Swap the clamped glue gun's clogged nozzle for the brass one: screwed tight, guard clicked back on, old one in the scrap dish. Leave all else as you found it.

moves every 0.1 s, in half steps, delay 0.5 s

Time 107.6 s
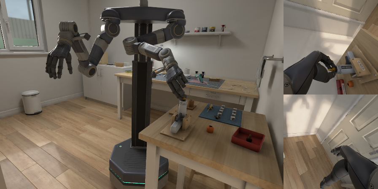C517 R411532432500600500495500400096t515488623i521606624m504606625r487607622l472604602e412536511 L545548409554575461545514588008t515465625i525441626m505444624r490460563l479461557e485500510

L501502504500540500500t502467483i502527488r500499498l500499498
L501500504500540500500
L501502504501540501500t499468484m500509495r499499498l500499499e544532457
L501502504501540501500i493523490m500510494r499499499l500499499
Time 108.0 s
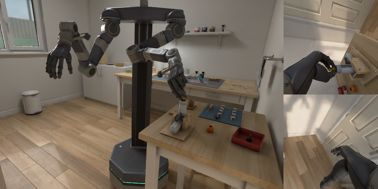C517 R412532432500600500495500400096t515488623i521606624m504606625r487607622l472604602e412536511 L545548409543574448566514574007t516464624i519438627m505445624r490460560l479460554e493516509

L501504501500542500500i492518492m500512492
L501504501500542500500t497470485i492520491r500498499e546516453
L499504501500542500500t495471486i493523490
L499504501500542500500t494473486i494526489
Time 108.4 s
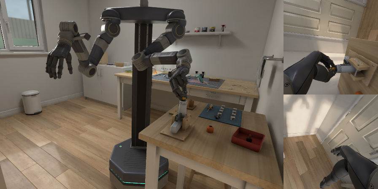C517 R412532432500600500495500400096t515488623i521606624m504606625r487607622l472604602e412536511 L546548410526574438584514552004t519462623i528442626m505444624r490459557l478459552e503524501

L499502501500542500500
L499502501500542500500t492474487i494527488e540496455
L497502503499532499500t490475488i496529487
hold
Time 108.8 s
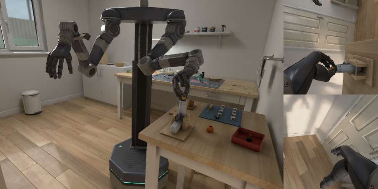C517 R412532432500600500495500400096t515488623i521606624m504606625r487607622l472604602e412536511 L547548409507575434596514526003t521459623i525439626m505445624r490457556l478458551e513528491

Lt487477488
hold
Lt488478489i495528488
Lt493490496i498514496m501505497
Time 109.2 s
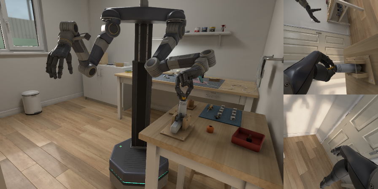C517 R412532432500600500495500400096t515488623i521606624m504606625r487607622l472604602e412536511 L547548409488575435599514498001t524458622i526438627m505445624r490457556l478458551e522527482

Lt500501500i501500500m500499500
L491502506500494500500t500501500i500499500m500498500
L490502504500478500500t499502500i499497500m500497500
L490502504500470500500t499503500i499496500m500496500
L493502501499466501500t496509501i499493499m500490500r500502502l500501502e458498540
L494500500499464501500t493512501i500496498m501489500r500503504l501502503
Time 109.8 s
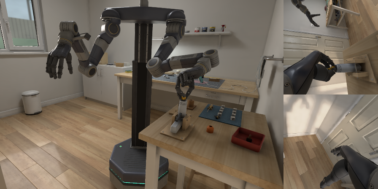C517 R412532432500600500495500400096t515488623i521606624m504606625r487607622l472604602e412536511 L547548409487575435599513496002t524458622i525437627m505445625r490457556l478458551e522527482

L496500499500464500500t491513502i500499499r500502507l501502505
L497500500500464500500t493508501i500501499m501498500
L497498500500464500500t498501501r500501503
L499498501500462500500t500498500i500501500r500500502l500500502e456478540
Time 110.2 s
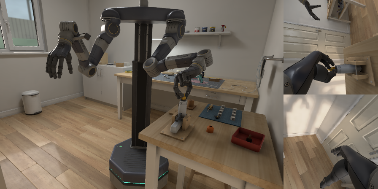C517 R411532432500600500495500400096t515488623i521606624m504606625r487607622l472604602e412536511 L546548409501575433598513516014t523465623i524432627m504439625r490457556l478459552e515528489

L497500500500462500500m501500501r500500502
L497500500500464500500i500501500r500500502l500500502
L497500500500464500500r500500502e459464532
L497500500500464500500l500500501
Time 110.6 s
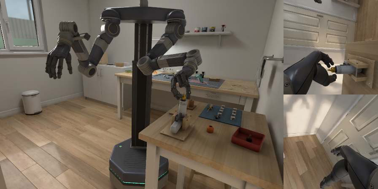C517 R411532432500600500495500400096t515488623i521606624m504606625r487607622l472604602e412536511 L545549409518575436590513542030t515476624i524431625m506432625r490460563l479461556e506526499

L499498499499464499500
L499498499499466499500e460444516
L499500499500466500500
L499500499500474500500
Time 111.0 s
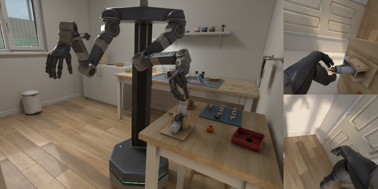C517 R411532432500600500495500400096t515488623i521606624m504606625r487607622l472604602e412536511 L545549409535575444575514565028t515474624i524432625m506432626r490460565l478461559e497520507

hold
hold
L503498503500498500500m500502500
Lt500495500i500505500m500506500
